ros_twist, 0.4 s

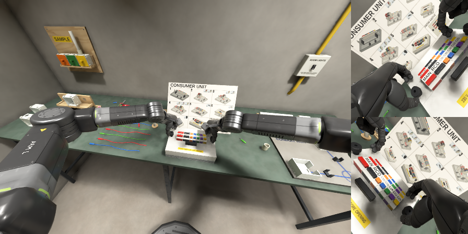R 532 -99 85, -1 -1 -100, 95 31 -1, 48, tips 13 11 124, 24 74 125, 6 74 125, -10 41 61, -22 40 55. L 538 115 86, -1 0 -100, -95 31 1, 48, tips 16 -11 124, 24 -74 125, 6 -74 125, -10 -41 62, -22 -40 56. Base. Head 10 39. Camera 86 14 576, 75 13 -64, 17 -99 0

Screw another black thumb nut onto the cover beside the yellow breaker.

right_twist: {linear: {x: 0.041, y: 0.001, z: 0.000}, angular: {x: 0.00, y: 0.00, z: 0.00}}
right_gripper: {position: 0.040}
right_thumb: {thumb_x: 0.003, thumb_y: 0.011, thumb_z: -0.002}
right_index: {index_x: 0.000, index_y: 0.000, index_z: 0.000}
right_middle: {middle_x: 0.000, middle_y: 0.000, middle_z: 0.000}
right_ring: {ring_x: 0.000, ring_y: 0.000, ring_z: 0.003}
right_little: {little_x: 0.001, little_y: -0.001, little_z: 0.006}
left_twist: {linear: {x: 0.032, y: -0.024, z: -0.002}, angular: {x: 0.00, y: 0.00, z: 0.00}}
left_gripper: {position: 0.037}
left_thumb: {thumb_x: -0.001, thumb_y: -0.013, thumb_z: -0.001}
left_index: {index_x: 0.000, index_y: 0.000, index_z: 0.000}
left_middle: {middle_x: 0.000, middle_y: 0.000, middle_z: 0.000}
left_ring: {ring_x: 0.000, ring_y: 0.000, ring_z: 0.003}
left_little: {little_x: -0.001, little_y: 0.000, little_z: 0.004}
cmd_vel: {linear: {x: 0.000, y: 0.000}, angular: {z: 0.002}}
head: {pan: 0.00, tilt: 0.00}
